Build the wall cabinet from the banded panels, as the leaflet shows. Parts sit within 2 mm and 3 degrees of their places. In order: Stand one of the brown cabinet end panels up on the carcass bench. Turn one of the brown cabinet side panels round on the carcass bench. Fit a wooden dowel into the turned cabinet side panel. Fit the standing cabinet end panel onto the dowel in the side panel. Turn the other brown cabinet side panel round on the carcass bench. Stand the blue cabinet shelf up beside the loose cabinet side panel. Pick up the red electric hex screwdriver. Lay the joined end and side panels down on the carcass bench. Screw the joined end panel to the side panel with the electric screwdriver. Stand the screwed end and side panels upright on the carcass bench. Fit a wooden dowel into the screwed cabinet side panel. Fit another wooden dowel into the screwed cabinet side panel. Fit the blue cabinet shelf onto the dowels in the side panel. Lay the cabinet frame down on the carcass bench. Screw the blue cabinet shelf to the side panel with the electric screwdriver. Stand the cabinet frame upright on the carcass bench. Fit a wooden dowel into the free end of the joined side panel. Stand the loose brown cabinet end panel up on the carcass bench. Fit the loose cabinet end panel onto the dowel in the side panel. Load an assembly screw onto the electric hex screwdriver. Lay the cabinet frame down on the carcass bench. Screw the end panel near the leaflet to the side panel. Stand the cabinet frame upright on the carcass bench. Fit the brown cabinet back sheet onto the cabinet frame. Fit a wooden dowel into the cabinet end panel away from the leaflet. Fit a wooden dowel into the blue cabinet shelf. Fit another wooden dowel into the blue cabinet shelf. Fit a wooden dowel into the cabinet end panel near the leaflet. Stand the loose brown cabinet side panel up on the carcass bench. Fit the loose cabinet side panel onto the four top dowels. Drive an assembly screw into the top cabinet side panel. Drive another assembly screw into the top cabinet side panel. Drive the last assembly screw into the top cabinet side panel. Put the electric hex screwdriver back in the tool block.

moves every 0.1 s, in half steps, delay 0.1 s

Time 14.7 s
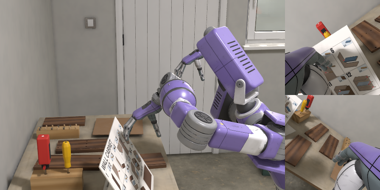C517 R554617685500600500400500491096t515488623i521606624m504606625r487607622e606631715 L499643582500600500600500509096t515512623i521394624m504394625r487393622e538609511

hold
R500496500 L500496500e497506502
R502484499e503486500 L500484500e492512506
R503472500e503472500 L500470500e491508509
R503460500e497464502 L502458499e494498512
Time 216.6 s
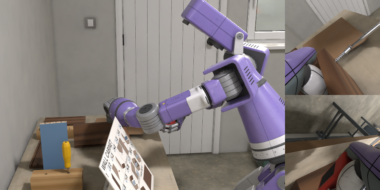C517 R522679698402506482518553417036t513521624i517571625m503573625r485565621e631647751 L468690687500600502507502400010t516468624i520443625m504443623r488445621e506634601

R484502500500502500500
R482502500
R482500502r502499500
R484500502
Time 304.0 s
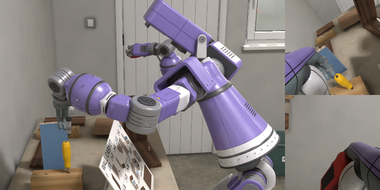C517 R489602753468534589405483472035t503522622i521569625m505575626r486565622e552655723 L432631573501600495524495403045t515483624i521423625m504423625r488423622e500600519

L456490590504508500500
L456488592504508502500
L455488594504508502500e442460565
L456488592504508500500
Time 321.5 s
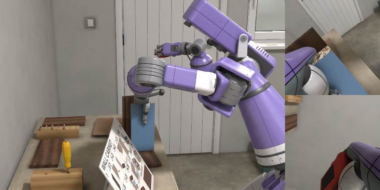C517 R526602753467534588406483471035t503522622i521569625m505575626r486565622e590655725 L501658660501600500508500400010t515471625i520445625m504446624r488448621e505580569

L485542488
L493542491
L505542494
L513542495
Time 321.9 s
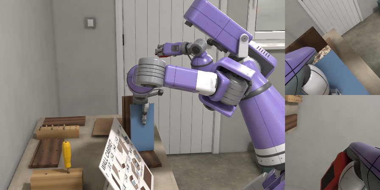C517 R527602753467534588406483471035t503522622i521569625m505575626r486565622e590655725 L500658660501600500508500400010t516471625i520445625m504446624r488448621e505581568

L517542496e494522501
L509540495e492532495
L495542491
L487542489
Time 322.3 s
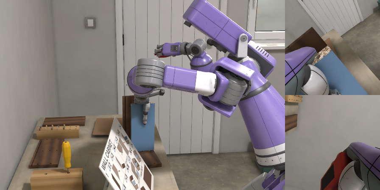C517 R526602753467534588406483471035t503522622i521569625m505575626r486565622e590655725 L501658660501600500508500400010t515471625i520445625m504446624r488448621e505582568

L485540488
L493540491
L503540494
L513540495
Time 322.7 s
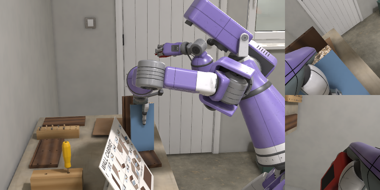C517 R527602753467534588406483471035t503522622i521569625m505575626r486565622e591655725 L500658660501600500508500400010t516471625i520445625m504446624r488448621e505583568

L517540496
L507540495
L497540492
L489540489
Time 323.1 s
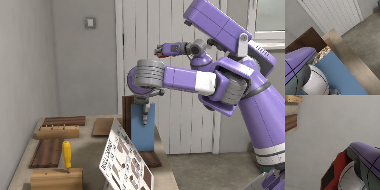C517 R526602753467534588406483471035t503522622i521569625m505575626r486565622e590655724 L501658660501600500508500400010t515471625i520445625m504446624r488448621e505582568

L485540488
L493540491
L503540494
L513540495
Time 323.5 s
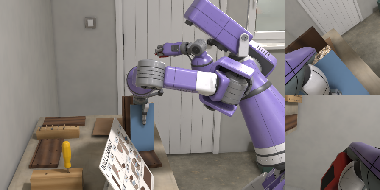C517 R527602753467534588406483471035t503522622i521569625m505575626r486565622e591655725 L500658660501600500508500400010t516471625i520445625m504446624r488448621e505582568

L517540496
L511540495
L501540492
L497542492
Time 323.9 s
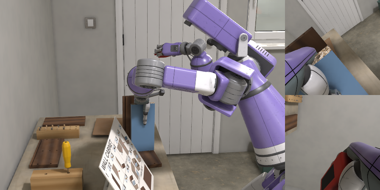C517 R526602753467534588406483471035t503522622i521569625m505575626r486565622e590655725 L501658661501600500508500400010t515471625i520445625m504446624r488448621e505582568

L499540492
L499540492
hold
hold
L495542491
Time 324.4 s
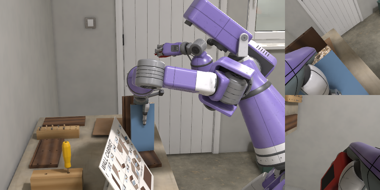C517 R526602753467534588406483471035t503522622i521569625m505575626r486565622e590655725 L500658660501600500508500400010t515471625i520445625m504446624r488448621e505582568

L489546491
L487546489
L487546489
L495546491
